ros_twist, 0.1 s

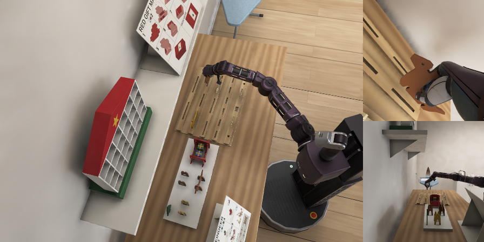R 402 -721 123, -15 -21 -97, 83 -56 0, 2, tips 12 31 104, 17 46 106, 4 45 104, -10 58 103, -23 59 92. Base. Camera 727 311 1794, -4 -43 -90, -96 27 -8

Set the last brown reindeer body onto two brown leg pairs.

twist: {linear: {x: 0.000, y: 0.000, z: 0.000}, angular: {x: 0.00, y: 0.00, z: 0.00}}
gripper: {position: 0.000}
thumb: {thumb_x: 0.000, thumb_y: 0.000, thumb_z: 0.000}
index: {index_x: 0.000, index_y: 0.000, index_z: 0.000}
middle: {middle_x: 0.000, middle_y: 0.000, middle_z: 0.000}
ring: {ring_x: 0.000, ring_y: 0.000, ring_z: 0.000}
little: {little_x: 0.000, little_y: 0.000, little_z: 0.000}
cmd_vel: {linear: {x: 0.003, y: 0.009}, angular: {z: 0.00}}
